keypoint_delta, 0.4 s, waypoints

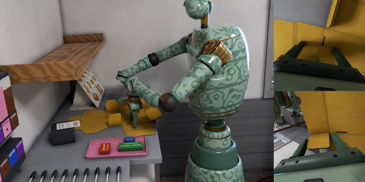R 10 596 1735, 59 81 9, -80 59 -13, 79. L -60 632 1481, -10 100 -1, -15 0 99, 100. Base. Camera 648, -2 29 96, 100 6 0

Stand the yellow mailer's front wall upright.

R492496501497503497503497499 L500512499501500505501500496 B500500500
